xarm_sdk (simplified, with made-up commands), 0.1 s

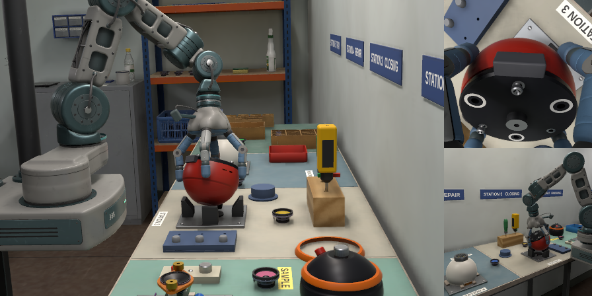R 357 225 111, 3 -33 -94, 6 94 -32, 129, tips 0 -74 158, 75 0 158, 0 74 158, -73 0 158. Base. Camera 508 -1192 467, -8 98 -20, 100 8 -4
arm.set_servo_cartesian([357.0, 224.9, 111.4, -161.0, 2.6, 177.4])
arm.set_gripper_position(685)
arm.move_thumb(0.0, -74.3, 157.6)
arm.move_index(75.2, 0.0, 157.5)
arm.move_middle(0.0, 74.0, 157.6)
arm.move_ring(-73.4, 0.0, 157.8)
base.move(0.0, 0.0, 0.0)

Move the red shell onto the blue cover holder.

arm.set_servo_cartesian([356.5, 224.7, 117.0, -165.7, 5.8, 170.0])
arm.set_gripper_position(607)
arm.move_thumb(0.0, -64.1, 158.4)
arm.move_index(57.8, 0.0, 158.5)
arm.move_middle(0.0, 57.1, 158.4)
arm.move_ring(-55.8, 0.0, 158.6)
base.move(0.1, 0.0, 0.0)
